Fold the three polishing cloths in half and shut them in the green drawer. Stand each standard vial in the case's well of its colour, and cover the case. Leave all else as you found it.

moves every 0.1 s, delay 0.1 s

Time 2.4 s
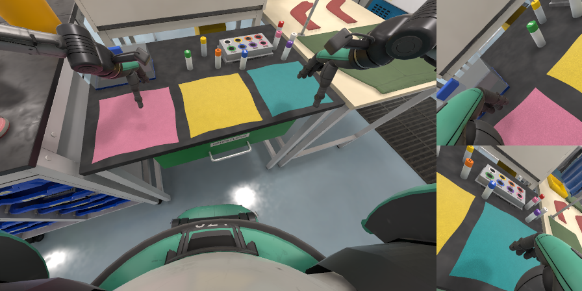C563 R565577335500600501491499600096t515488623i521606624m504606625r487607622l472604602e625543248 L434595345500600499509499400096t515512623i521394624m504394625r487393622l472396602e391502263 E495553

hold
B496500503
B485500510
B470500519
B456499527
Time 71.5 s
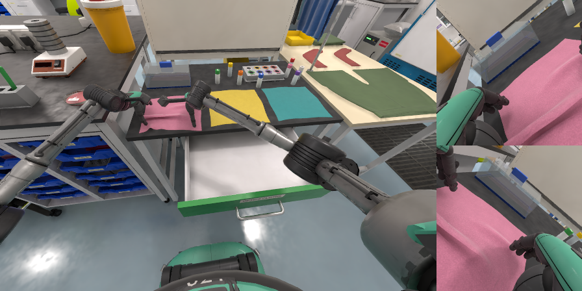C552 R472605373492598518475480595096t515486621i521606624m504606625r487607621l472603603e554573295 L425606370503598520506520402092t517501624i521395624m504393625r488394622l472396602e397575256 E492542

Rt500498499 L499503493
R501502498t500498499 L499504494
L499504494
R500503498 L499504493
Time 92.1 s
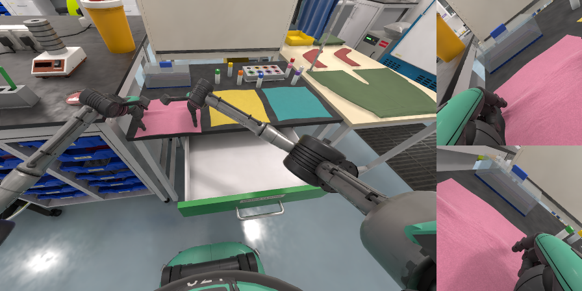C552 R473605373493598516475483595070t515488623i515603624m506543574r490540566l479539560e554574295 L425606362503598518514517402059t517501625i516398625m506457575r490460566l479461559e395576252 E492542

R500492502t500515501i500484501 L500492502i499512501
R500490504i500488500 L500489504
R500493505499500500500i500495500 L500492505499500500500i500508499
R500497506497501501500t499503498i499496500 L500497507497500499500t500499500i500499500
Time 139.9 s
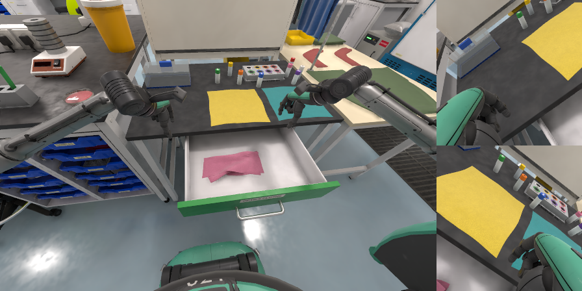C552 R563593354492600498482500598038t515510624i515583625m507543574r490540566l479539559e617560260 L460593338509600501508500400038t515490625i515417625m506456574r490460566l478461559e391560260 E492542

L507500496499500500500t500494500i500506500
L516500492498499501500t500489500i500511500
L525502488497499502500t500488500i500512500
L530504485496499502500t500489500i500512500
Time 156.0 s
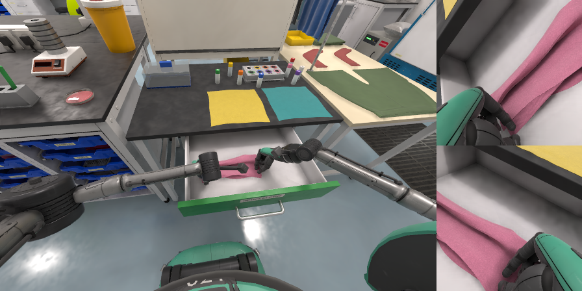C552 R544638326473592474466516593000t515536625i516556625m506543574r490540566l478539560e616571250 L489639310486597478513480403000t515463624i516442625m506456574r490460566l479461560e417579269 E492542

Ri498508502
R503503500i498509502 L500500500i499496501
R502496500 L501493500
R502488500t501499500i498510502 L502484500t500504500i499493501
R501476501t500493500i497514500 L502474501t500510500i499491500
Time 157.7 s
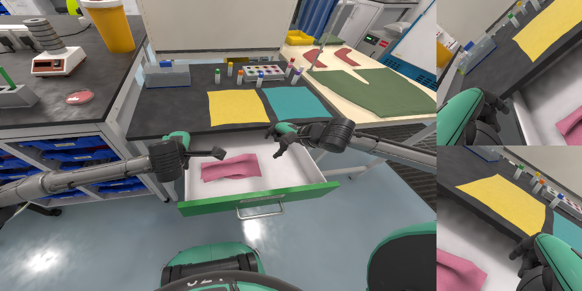C552 R551605335484598515481482597047t515504624i515589626m506543574r490540566l478539560e625541249 L469603319495598521512521403047t515495624i515411625m506457574r490460566l479461560e393565259 E492542

R505484510513503499500 L468485511511501499500
R506485511513503499500 L465486512511501499500
R506486512513503500500 L463487513512501499500
R505487512513504500500 L462489513512501499500
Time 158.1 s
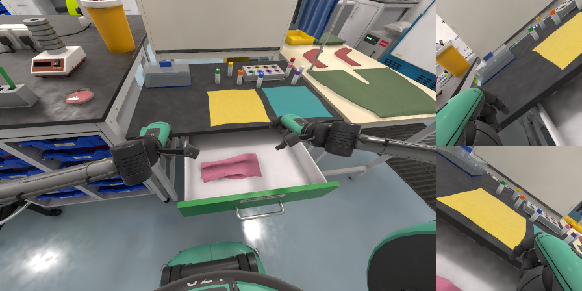C552 R553598340486593533485465592047t515504624i515589626m506543574r490540566l478539560e625532250 L455596325497593537511537408047t515495624i515411625m506457574r490460566l479461560e382558247 E492542

R504489511512504499500 L463491513511501499500
R503491510510503499500 L468494511509500499500
R503494508508502499500 L475497509507500499500
R502497505 L485498506
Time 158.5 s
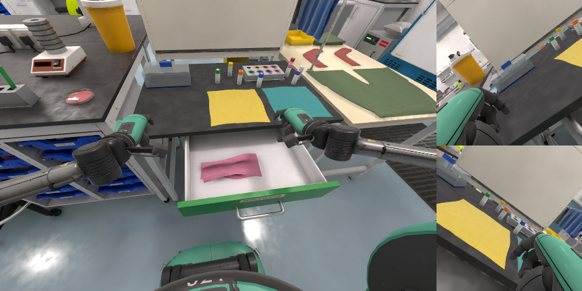C552 R555594345488587547488452587047t515504624i515589626m506543574r490540566l478539560e625536249 L442593330498587549511549413047t515495624i515411625m506457574r490460566l479461560e376553235 E492542

L494499502502500500500
hold
hold
L507500498498500500500t500496500i500503500
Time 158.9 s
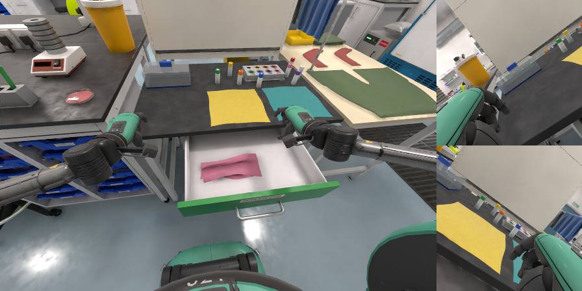C552 R555594346489587548488451586047t515504624i515589626m506543574r490540566l478539560e625536249 L440593330498586550511550414047t515496624i515411625m506457574r490460566l479461560e375553234 E492542

L515500496496500500500t500490500i500508500
L524501494494500500500t500487500i500513500e508505521
L529502492492499500500t500488500i500512500
L531503492491499500500t500490500i500512500
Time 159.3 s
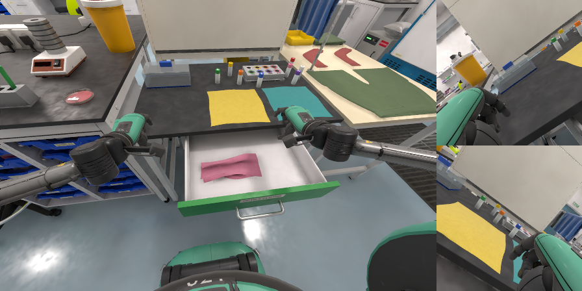C552 R555594346489587548488451586047t515504624i515589626m506543574r490540566l478539560e625536249 L449594328498590543512543410029t515484624i515423625m506457574r490460566l479461560e378555241 E492542

L532505492491499500500t500491500i500512500
L531507492491500500500t500492500i500512500
L530508492491500500500t500491500i500512500
L529508493491500499500t500490500i500506500
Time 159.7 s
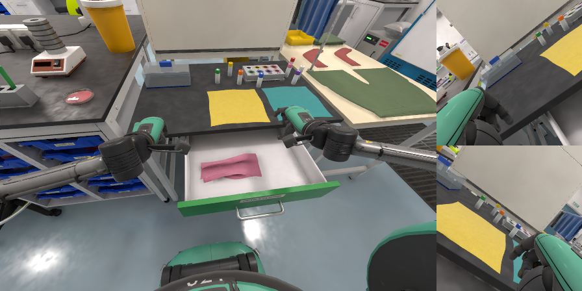C552 R555594346489587548488451586047t515504624i515589626m506543574r490540566l478539560e625536249 L462597324498595531512531406012t515473624i515437626m506457574r490460566l479461560e386560253 E492542

L528509493491499499500t500490500i501506500e522508524
L527510494491499500500t500499499i500504499e522507523
L526511495491500500500t501495498i502510497m500500498r500500498l500500498e523508521
L525512495491500500500t500498500i500501500m500499500r500500501l501500500e523509519
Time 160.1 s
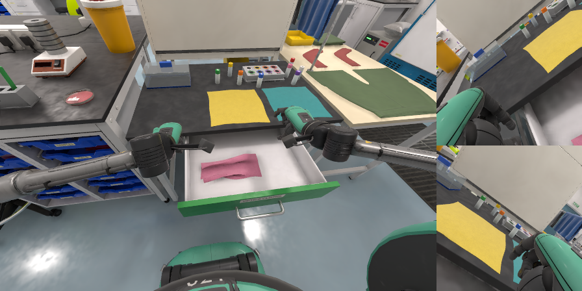C552 R555594346489587548488451586047t515504624i515589626m506543574r490540566l478539560e625537249 L473601321498598518513519403001t515466624i516444625m506457574r490460565l479461559e395564263 E492542

L525513495492500500500t500495499i500503499m500500499r499500500l500500499
L526515496493500501500t501492498i501506498m500500497r500499498l500499498
L526519496493500501500t500501501i500498501m500500501r500500501l500500501
L526522496493500501500t500501501i500498501m500500501r500500501l500500501
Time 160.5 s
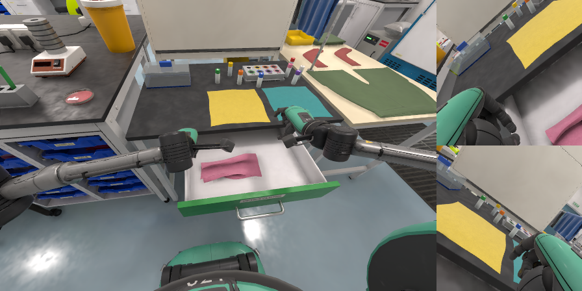C552 R555594346489587548488451586047t515504624i515589626m506543574r490540566l478539560e625536249 L484608319497600508513508401000t516461623i517448624m506456572r490459564l479460558e405569269 E492542

L524525496493500501500t500501500i500499500m500500499r500500499l500500499
L521526496493500500500t499501501i499498501m500500501r500500501l500500501
L517527497494500500500r500500501e518508504
L510528499495500501500l500500501
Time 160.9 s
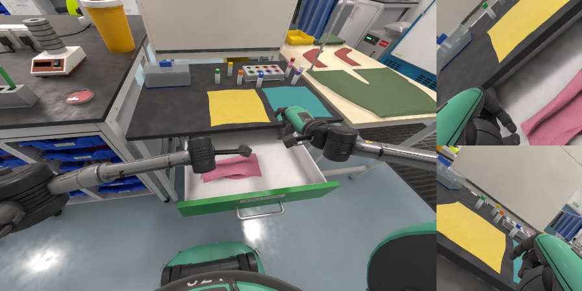C552 R555594346489587548488451586047t515504624i515589626m506543574r490540566l478539560e625536249 L492617317496600498513499401000t515463624i516445625m506456573r490460565l478461559e415573272 E492542

L505528500497500501500
L501529500498500500500t500499500
L500528501
L500524501
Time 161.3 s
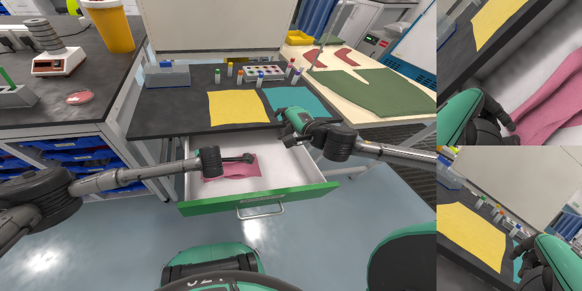C552 R555594346488587548488451586047t515504624i515589626m506543574r490540566l478539560e625537249 L494630317495600494513494401000t515463625i516443626m506456574r490460566l478461559e417577270 E492542

L500518501
L499510500
hold
L500500500
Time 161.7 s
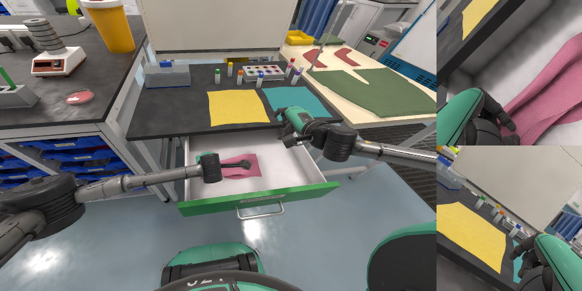C552 R555594346488587548488451586047t515504624i515589626m506543574r490540566l478539560e625537249 L494636317495600494513495401000t515463625i516443626m506456574r490460566l478461559e418579269 E492542

hold
hold
L499500502
L499500505501500500500e500496503
L499500506
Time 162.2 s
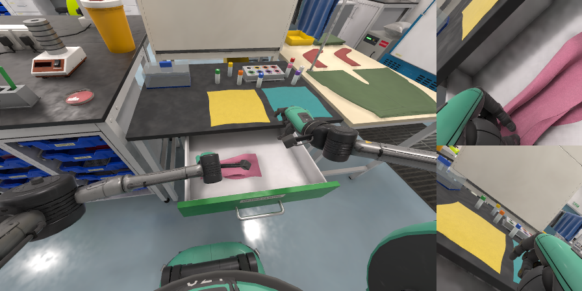C552 R555594346488587548488451586047t515504624i515589626m506543574r490540566l478539560e625537249 L494636318495600494513495401000t515463625i516443626m506456574r490460566l478461559e418578270 E492542

L499499506501500500500
L499500505501500500500
L499500506
L499500506501500500500
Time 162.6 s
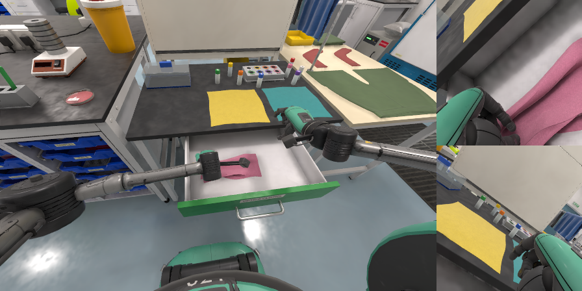C552 R555594346488587548488451586047t515504624i515589626m506543574r490540566l478539560e625537249 L493636321495600496513496401000t515463625i516443626m506456574r490460566l478461559e418578270 E492542

L499500506
L500500505501500500500
L500500505501500500500
L499500505
